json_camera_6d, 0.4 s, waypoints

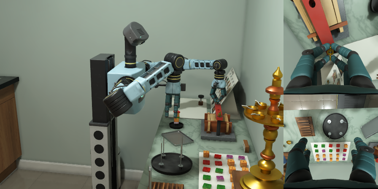R 138 69 1440, 0 96 29, 19 -28 94, 112, tips 19 -66 131, 19 66 131, -19 66 131, -19 -66 131. L 471 33 2002, 0 96 28, -87 -14 48, 0, tips 19 7 130, 19 -8 131, -19 -9 130, -19 6 131. Base. Camera 776, 0 -96 -29
{"right": {"position": [0.138, 0.069, 1.440], "rotation": [-0.982, -0.057, 0.180, 0.189, -0.284, 0.940], "gripper": 0.112, "thumb": [0.019, -0.066, 0.131], "index": [0.019, 0.066, 0.131], "middle": [-0.019, 0.066, 0.131], "ring": [-0.019, -0.066, 0.131]}, "left": {"position": [0.471, 0.033, 2.002], "rotation": [-0.499, 0.247, -0.830, -0.866, -0.140, 0.479], "gripper": 0.000, "thumb": [0.019, 0.007, 0.130], "index": [0.019, -0.008, 0.131], "middle": [-0.019, -0.009, 0.130], "ring": [-0.019, 0.006, 0.131]}, "base": [0.000, 0.000, 0.000]}

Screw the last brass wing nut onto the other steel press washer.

{"right": {"position": [0.138, 0.068, 1.441], "rotation": [-0.982, -0.057, 0.180, 0.189, -0.284, 0.940], "gripper": 0.112, "thumb": [0.019, -0.066, 0.131], "index": [0.019, 0.066, 0.131], "middle": [-0.019, 0.066, 0.131], "ring": [-0.019, -0.066, 0.131]}, "left": {"position": [0.470, 0.015, 1.998], "rotation": [-0.394, 0.266, -0.880, -0.919, -0.119, 0.375], "gripper": 0.004, "thumb": [0.019, 0.010, 0.130], "index": [0.019, -0.011, 0.131], "middle": [-0.019, -0.011, 0.130], "ring": [-0.019, 0.010, 0.131]}, "base": [0.000, 0.000, 0.000]}
